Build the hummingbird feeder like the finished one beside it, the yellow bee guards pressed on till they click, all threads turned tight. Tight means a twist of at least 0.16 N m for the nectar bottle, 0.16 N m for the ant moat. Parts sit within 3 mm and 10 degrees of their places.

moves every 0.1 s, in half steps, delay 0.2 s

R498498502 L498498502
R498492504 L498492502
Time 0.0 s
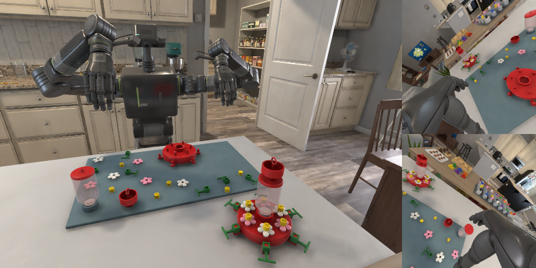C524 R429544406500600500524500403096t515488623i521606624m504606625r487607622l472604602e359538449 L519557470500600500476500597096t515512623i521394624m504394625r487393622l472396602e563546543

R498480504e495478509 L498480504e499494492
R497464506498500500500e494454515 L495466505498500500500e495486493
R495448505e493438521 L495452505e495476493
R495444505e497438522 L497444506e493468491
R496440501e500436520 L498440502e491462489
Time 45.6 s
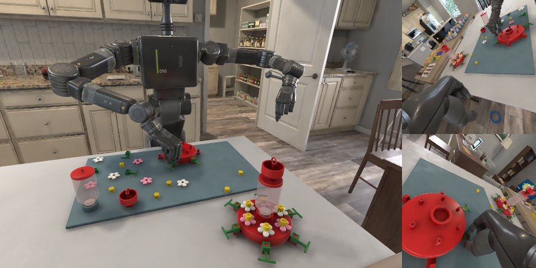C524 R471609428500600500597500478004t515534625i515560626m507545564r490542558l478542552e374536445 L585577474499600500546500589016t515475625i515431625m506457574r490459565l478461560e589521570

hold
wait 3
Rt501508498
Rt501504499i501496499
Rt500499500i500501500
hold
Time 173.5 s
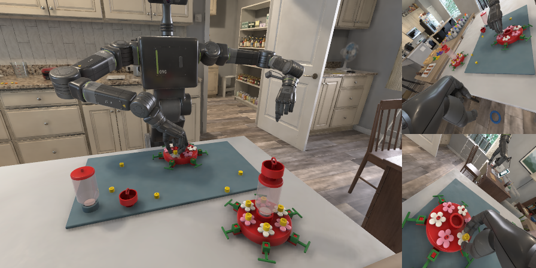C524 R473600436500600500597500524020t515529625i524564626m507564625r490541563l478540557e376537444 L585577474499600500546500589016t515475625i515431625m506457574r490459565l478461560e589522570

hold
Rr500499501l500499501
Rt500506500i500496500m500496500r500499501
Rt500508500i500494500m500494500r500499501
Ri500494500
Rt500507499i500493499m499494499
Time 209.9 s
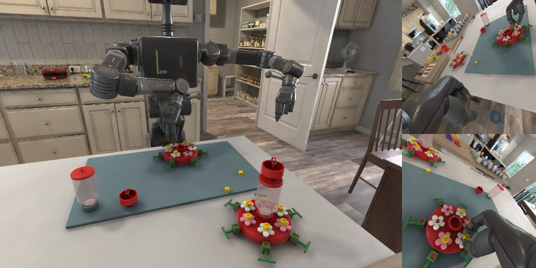C524 R470597458500600500472500404008t515535624i524557625m506559625r490543558l478541552e412535440 L585577474499600500546500589016t515475625i515431625m506457574r490459565l478461560e589522570

R498500500
hold
hold
Re506492499
R498502500t499506498
R498504498e508482497
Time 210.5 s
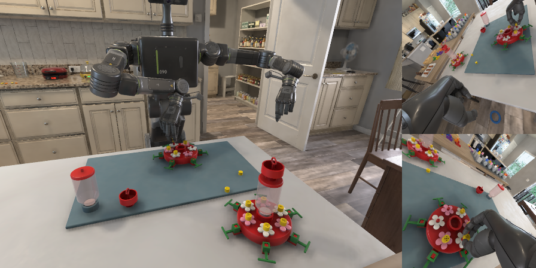C524 R470597458500600500472500404008t515535624i524557625m506559625r490543558l478541552e413534440 L585577474499600500546500589016t515475625i515431625m506457574r490459565l478461560e589522570

R498506500e510482497
R498504500e510482497
Rt499503500m500497499
R498502500r500499501l501499501
R498504500t500504499i499498500
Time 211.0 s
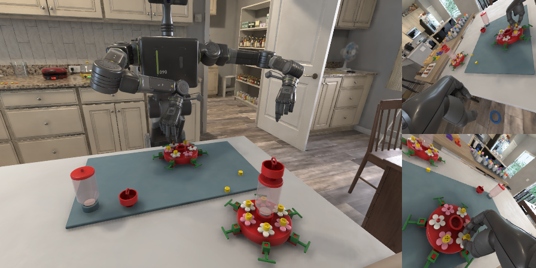C524 R470599457500600500472500404008t515535624i524556625m506559625r490543558l478541552e414531439 L585577474499600500546500589016t515475625i515431625m506457574r490459565l478461560e589522570

R498506500m500498499r500499501
hold
R498504502
R498504502
R498506500
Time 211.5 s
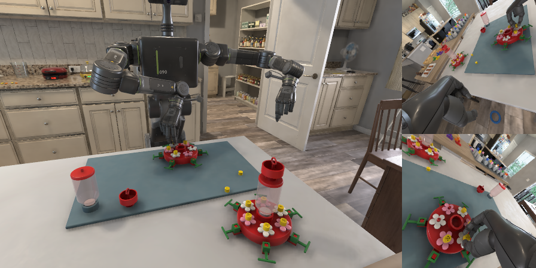C524 R470600457500600500472500404008t514534624i523557626m506559625r490541559l479540553e414532439 L585577474499600500546500589016t515475625i515431625m506457574r490459565l478461560e589522570

R498508500
R498508500
hold
R498498500t500506499i500497499m500497499
hold
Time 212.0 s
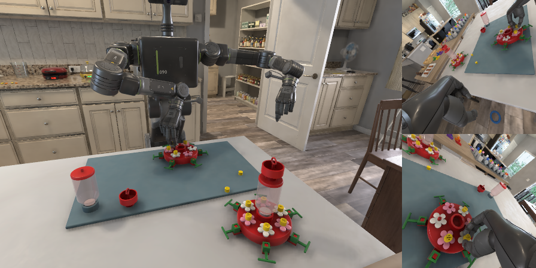C524 R470601457501600500472500404008t514534624i523556626m506559625r490541559l479540553e414533440 L585577474499600500546501589016t515475625i515431625m506457574r490459565l478461560e589522570

hold
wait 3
Rt500504499i499499500m500498500
Rt500501500i500499500m500499500
Rt500499500i500501500m500501500
Rt500498500i500501500m500502500
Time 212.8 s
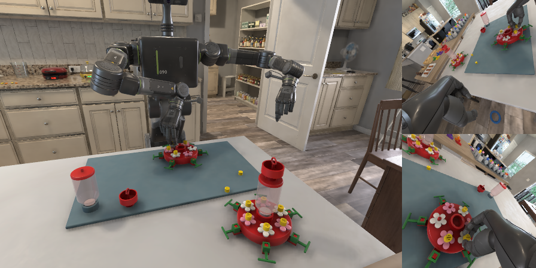C524 R470601457500600500472500404008t514534625i524556626m506559625r490541559l479540553e414533440 L585577474499600500546501589016t515475625i515431625m506457574r490459565l478461560e589522570

Rt500498500i500502500m500502500
Rt500498500i500503500m500503500
Rt500497500i500505500m500504500r500500501l500500501
Rt501498500i500506500m500502500r500500502l500500503
hold
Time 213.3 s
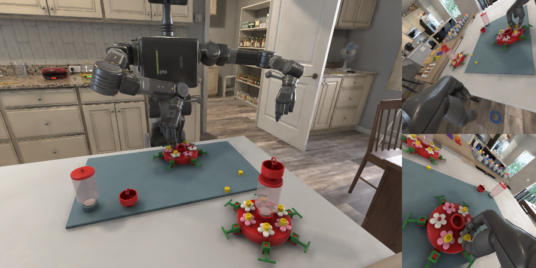C524 R470601457500600500472500404014t514531625i524559626m506562625r490541559l479540553e414533440 L585577474499600500546500589016t515475625i515431625m506457574r490459565l478461560e589522570

Rr500500502l500500503
R498496502r500500502
R496488501l500500502
R496484501500500502500r500500502
R496488500m500501500r500500502
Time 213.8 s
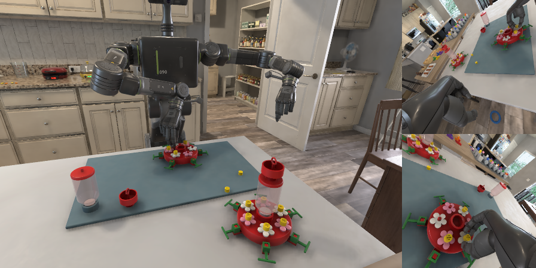C524 R470601457500600500472500404019t515530625i524564626m506563625r490541562l478540557e414532439 L585577474499600500546500589016t515475625i515431625m506457574r490459565l478461560e589522570

Rl500499501
R498498500r500500502
Rr500499501
Rt500502500i500498500m500499500r500499502l501500501
Rt500506500i500494500m500495500r500499501
hold
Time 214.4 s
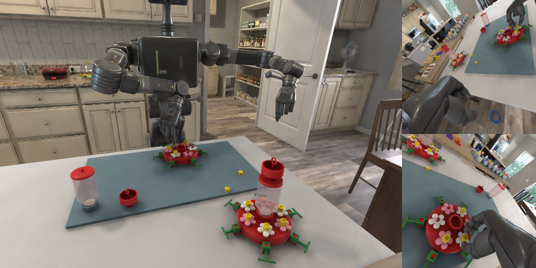C524 R469599457499600500472500404019t515530625i524564626m506564625r490541566l478539559e414532439 L585577474499600500546500589016t515475625i515431625m506457574r490459565l478461560e589522570

Rt500506499i500493499m500495500
Rt500506499i500493499m500495500
Rt500501500i500494500m500495500
Ri499500500m500495500
Rt501505498i499499499m500499499
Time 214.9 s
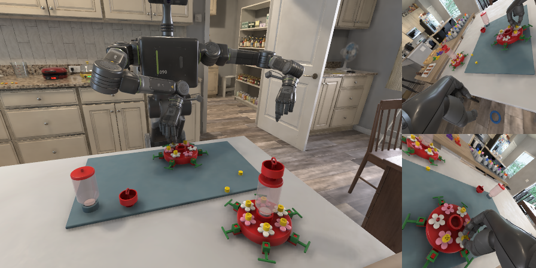C524 R469599457499600500472500404005t515536625i524555626m506557626r490540566l479539560e414532439 L585577474499600500546500589016t515475625i515431625m506457574r490459565l478461560e589522570

Rt501509497i499498498m500499498r500500498l500500498
R498502500r500500497
R498504500t500507498i499496499m500497498l500500497
R498508502t500505499m500496499r500500497
R496514501t501506498i499496499r500500497l500500498
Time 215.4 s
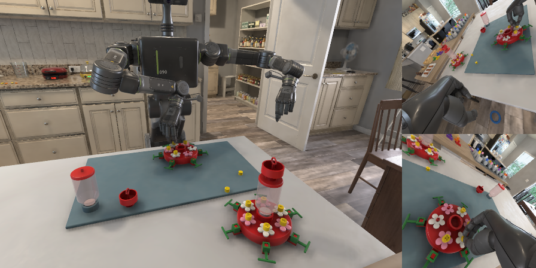C524 R470599457500600500472500404000t515541623i523553624m506556625r490540564l479539558e414532439 L585577474499600500546501589016t515475625i515431625m506457574r490459565l478461560e589522570

R496518503t501507498m500495498r500500497l500501498
R496522503t501508497i499496499m500495498r500500497l501501498
R496524503t501509497m500494497l501501498
Rt502510497i499495498r500501498l500501498
hold
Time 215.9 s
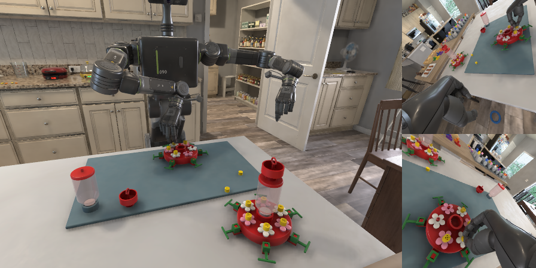C524 R469599458500600499472499404000t515542623i523552625m506557625r491540559l479540554e414532439 L584577474500600500546501589016t515475625i515431625m506457574r490459565l478461560e589522570

Rm499493497r499501498l500500498
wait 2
Rr500501499l500501499
hold
Lt500505501i501493502m499500507
Rr500501499 Lt500518502i500480502m499495525
Lt500529500i506470500m498470544
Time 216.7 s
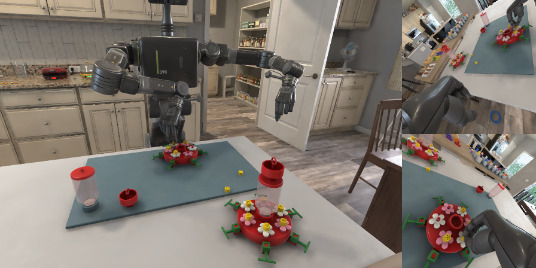C524 R470599458500600499472499404000t514543623i523552625m506557625r490542556l478542551e414532439 L584577474499600500546501589018t515476625i515429626m506457576r490459565l478461560e589522570

Lt500530497i507473497m497448540
Lt501520496i507483496m500450522
Li504493498m504465506
Lt500504499m503483500
Lm502493500
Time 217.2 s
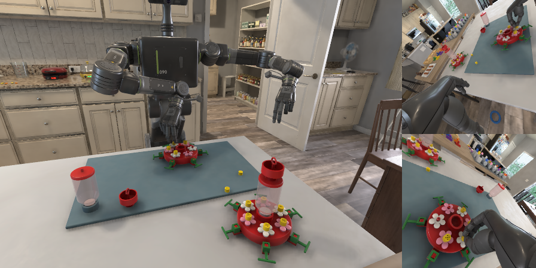C524 R470599458500600499472499404000t514543623i523552625m506557625r490543556l478542551e414532439 L585577474499600500546501589096t515511623i523395624m505401625r490459565l478461560e589522570

hold
hold
R496510500502500500500t502508497i499496498m500493497 L488504484t500496501i500507501m500504500
R496498498t501501499i500501500m500498499r500499502l501499502 L477508471t500491501i500513501m500510500
R496492498500500500500t501490501i501509501m500505500r500498506l501499503 L460516451500502500500t500488501i500514500m500512500
R498484498t500485502i501513501m500509500l501498507e506486499 L449520439t500486500i500512500m500512500
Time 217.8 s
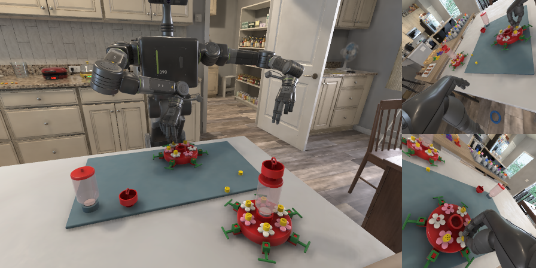C524 R470599458500600499472500404000t515543623i524553624m506557625r490543556l478542551e414532439 L583578473499600500546501589096t515510624i524399625m506396625r490459565l478461560e589524568

R498470500t500486502i500512501m500510501e507466495 L436526428500502500500t500487500i500512500m500512500
R494456497500498500500i499506500r500500502l500499504e501458494 L431528421500502498500t500487500i500513500m500512500
R472450484500486500500m500502500r500500502e457448487 L428530417t500486500i500512500m500512500
R445452469500470500500r500500502l500500502e413442487 L426530416500504500500t500488500i500512500m500512500
R419458454500458500500r500500502e366434494 L426528416t500490500i500510500m500512500
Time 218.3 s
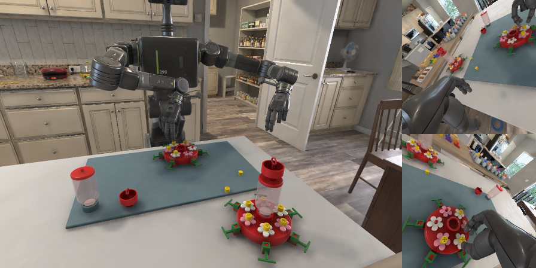C524 R469593457500600499473499404024t515528625i524566625m506567625r490541563l479539558e412525438 L570584457500600500548500588056t515489624i524421625m506416625r490459565l478461560e587539551

R406466448500454500500r500500502l500500501e338438510 L426530416t500491500i500505500m500510500
R400472445502452500500r500500502e313448533 L427530418498502498500t500498500i500503500m500505500
R400476445502452500500e309458559 L429530419t500497500m500503500
R400478447500450500500e308468585 L429532421500504498500t500499500
R400476445498450500500e315480610 L431532421t501494499i499503499m500503499r500500498l501500498
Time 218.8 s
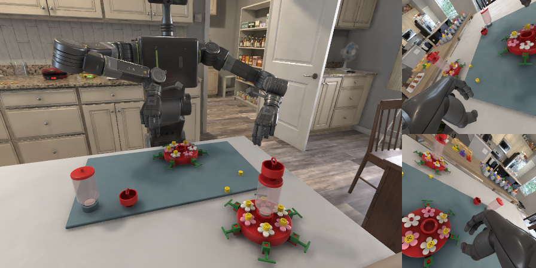C524 R449584445500600500508500400024t515527625i523566625m506567625r490540566l478539560e373511443 L553592436500600500550500587030t515476624i524432625m506431625r490459565l478461560e579550529

R400476445500450500500e335494627 L436534430t500499500i500501500m500501500r500501501l501500500
R400478445500452500500e363512632 L449534441498502500500t500496499i500502499m500502499r500501500l500500499
R402478446500452500500 L466534462t500501501i500498501m500499501r500500501l500500501
R406478446500452500500 L484534480
R410478447500454500500 L497524496
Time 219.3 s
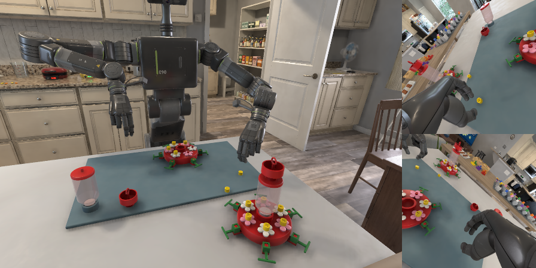C524 R425580432500600501547501412024t515527625i523566625m506567625r490540566l478539560e336511472 L538600419500600501552499586023t515472624i524435625m506434625r490460565l479461559e568555513

R412478449500454500500
R410480449498454500500 L502500502
R408482448498452500500
R415488451498456502500
R428494459500462500500
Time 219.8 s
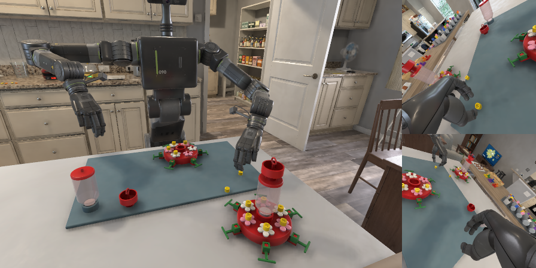C524 R402575419500600501576500436024t515527625i523566625m506567625r490540566l478539560e327516487 L537604417500600501552499586026t515474625i523432626m506433626r490460566l479461560e567557512

R453508474500474500500
R475518487
R492518497
R498510502
hold
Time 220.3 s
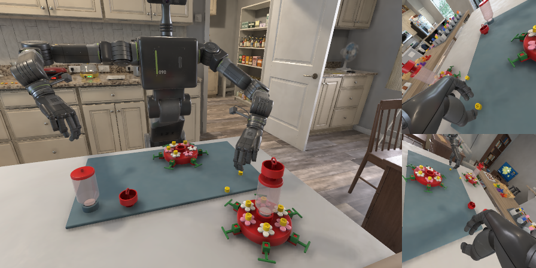C524 R389576411501600501589500454024t515527625i523566625m506567625r490540566l478539560e328515485 L537604417500600500552499586026t515474625i523432626m506433626r490460566l479461560e567557512

hold
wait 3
R504496502 L504500502
R503494504
hold
hold
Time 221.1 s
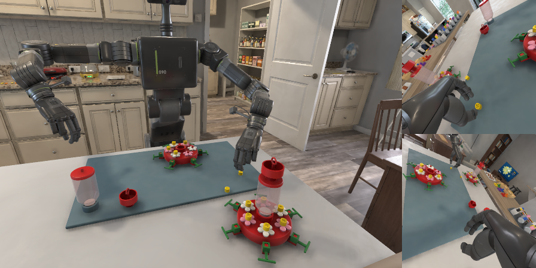C524 R389577411500600501589500454024t515527625i523566625m506567625r490540566l478539560e328515485 L537604417500600500552499586026t515474625i523432626m506433626r490460566l479461560e567557512

R502498502
hold
L502502502
L501512504
L501522506
L501530506
L501530504
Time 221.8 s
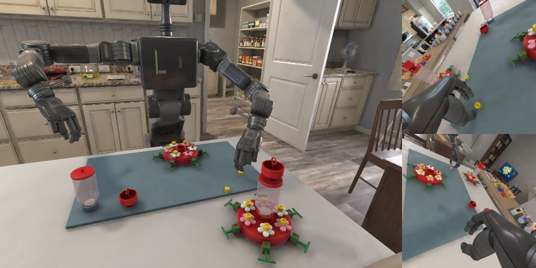C524 R389577411500600501589500454024t515527625i523566625m506567625r490540566l478539560e328515485 L537606417500600500552499586026t515474625i523432626m506433626r490460566l479461560e567557513

L502522502
L502512500
hold
L502502502
hold
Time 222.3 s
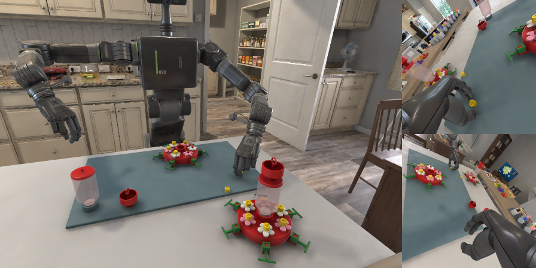C524 R389577411500600501589500454024t515527625i523566625m506567625r490540566l478539560e328515485 L537612418500600500552500586026t515474625i523432626m506433626r490460566l479461560e565559513

hold
Lt500497500i500503500m500502500
Lt500493500i500507500m500506500
hold
Lt500494499i500507499m500506499
Lt500494499i500507499m500506499
Lm500506500
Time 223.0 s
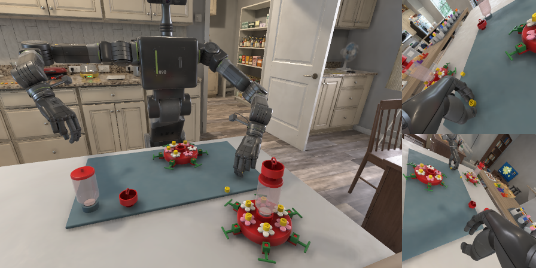C524 R389577411500600501589500454024t515527625i523566625m506567625r490540566l478539560e328515485 L537612418500600500552499586014t515468625i523439626m506438626r490460566l479461560e565559513

Lt500501500i500500499m500505500
Li500499500m500505500
Lt501494498i499503499m500501499
Lt501491498i499505499r500500497l500500498
Lt500493498i500504499
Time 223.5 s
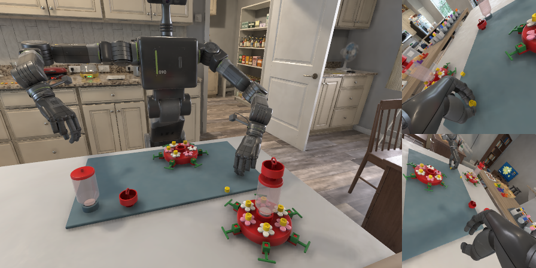C524 R389577411500600501589500454024t515527625i523566625m506567625r490540566l478539560e328515485 L537612418500600500552500586010t515468625i524441625m506445626r490460566l479461560e565559513

L500488504m500501499r500500497l501500497
L496474503i499504499m500502499r500500497
L478462511l501499498
L455458521r500499498l500499498
L430460532t502494499
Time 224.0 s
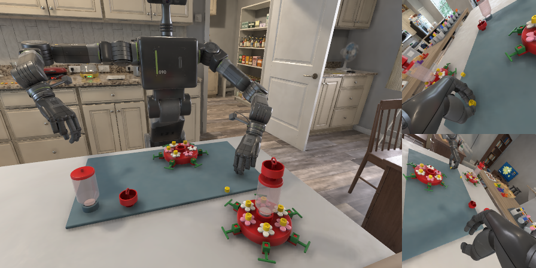C524 R389577411500600501589500454024t515527625i523566625m506567625r490540566l478539560e328515485 L536609418500600500552500586008t514466624i524442626m507443625r490460562l479461556e566558513

L411462537r500499499
L402466542t502493499i499505499m499503499r500499499l500500499
L400470544t501493498r500499498
L400474546l500499498
L400474544i499505498e482510484
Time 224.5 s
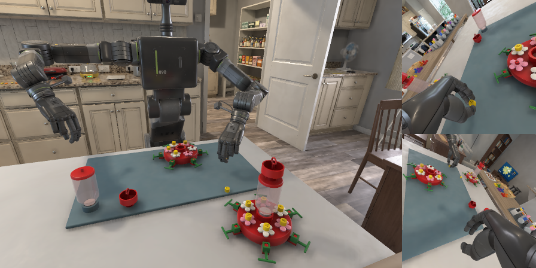C524 R389577411500600501589500454024t515527625i523566625m506567625r490540566l478539560e328515485 L517600426500600500552500586008t515465625i524442626m506444625r490458560l478460554e566560514

L402476542t501493498r500500499
L404478541
L419488536
L436500528
L462508517
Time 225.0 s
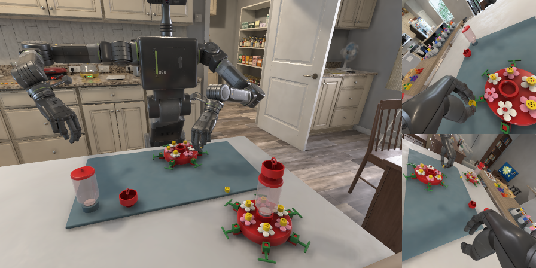C524 R389577411500600501589500454024t515527625i523566625m506567625r490540566l478539560e328516485 L493595436500600500552500586007t514465624i524442626m506444625r490458558l478459552e560563510

L483512510
L498510504
hold
hold
L502500500
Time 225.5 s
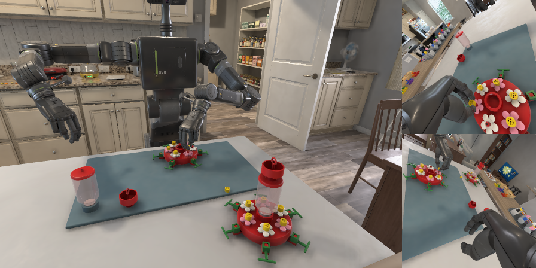C524 R389577411500600501589500454024t515527625i523566625m506567625r490540566l478539560e328516485 L486597439500600500552500586007t514465624i524442626m506444625r490458558l478459552e557566509

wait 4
L502500500
L504502499
L502504498
L502504500
L500504502
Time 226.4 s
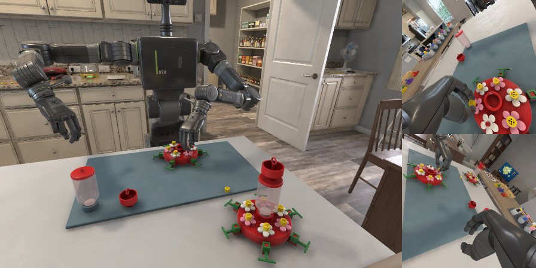C524 R389577411500600501589500454024t515527625i523566625m506567625r490540566l478539560e328516485 L487598439500600500552499586007t514465624i524442626m506444625r490458558l478459552e557566510

L502504502
L502504502500498500500
L502504502
L502504502
L502504500
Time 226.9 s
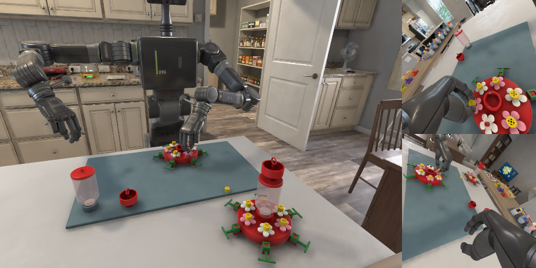C524 R389577411500600501589500454024t515527625i523566625m506567625r490540566l478539560e328516485 L486599439500600501551499586007t514465624i524442626m506444625r490458558l478459552e557566510

L502508500
L502510502
L502512502
L502510502
L502498502
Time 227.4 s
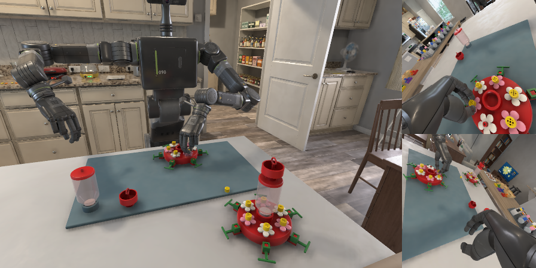C524 R389577411500600501589500454024t515527625i523566625m506567625r490540566l478539560e328515485 L486601439500600500551500586007t514465624i524442626m506444625r490458558l478459552e557567511

hold
hold
hold
Li499506498m501501499
hold
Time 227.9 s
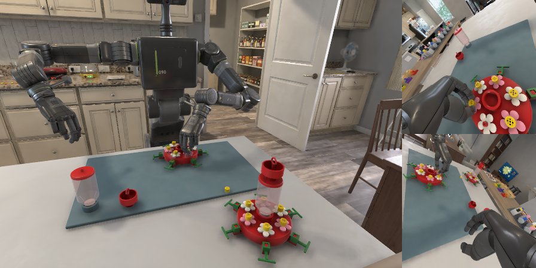C524 R389577411500600501589500454024t515527625i523566625m506567625r490540566l478539560e328516485 L486601439500600501551499586007t514465624i524442626m506444625r490458558l478459552e557567511

Lt501494498i499505498
Lt500497500i499502500m499501500
Lt500501500i500499500m499500500
Lt500501500i500499500m499499500
Lt500502500i500498500m500498500
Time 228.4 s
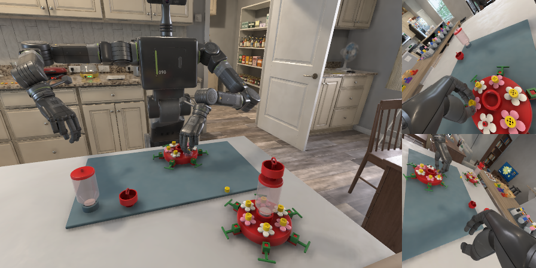C524 R389577411500600501589500454024t515527625i523566625m506567625r490540566l478539560e328516485 L486601439500600501551499586009t514466625i524441626m506444625r490458558l478459552e557567511

Lt500502500i500497500m500497500
Lt500504500i500495500m500496500
Lt501502500m500495500r500500502l500500501
Li500498500r500501504
Lt501500500l501503503
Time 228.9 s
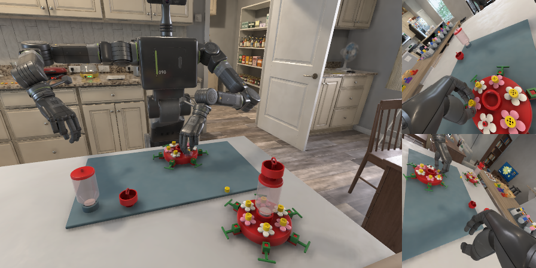C524 R389577411500600501589500454024t515527625i523566625m506567625r490540566l478539560e328516485 L486601439500600501551499586017t514470625i524436626m506439625r490458558l478459553e557567511

Lm501499500r500500504l501502504
L500492502l500501502
L498484502r500500502l500500502
L498484502498500502500r500500502l500500502
L500490502
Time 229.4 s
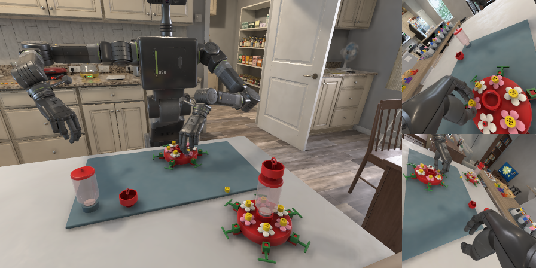C524 R389577411500600501589500454024t515527625i523566625m506567625r490540566l478539560e328516485 L486600439500600500551499586019t515470625i524436626m507437625r490459564l478461557e557567510

Lr500501502l500500502
hold
hold
Lt500495500i500506500m500504500
hold
Lt500495500i499507500m500505500
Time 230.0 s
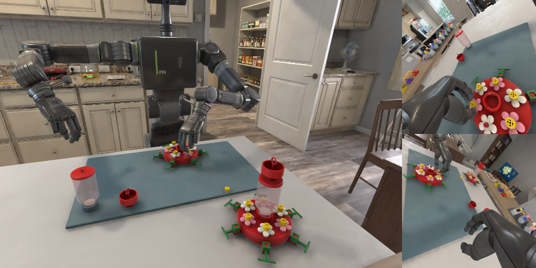C524 R389577411500600501589500454024t515527625i523566625m506567625r490540566l478539560e328516485 L486599439500600500551501586017t515469625i524437626m507437625r490460566l478461559e557567510

Lt500495500i499507500m500505500
Lt500495500i500507500m500505500
Lt500497500i500506499m500505500
Lt501496498i499503498m500502499
Lt501491497i499504498m499503498r500500498l501500498
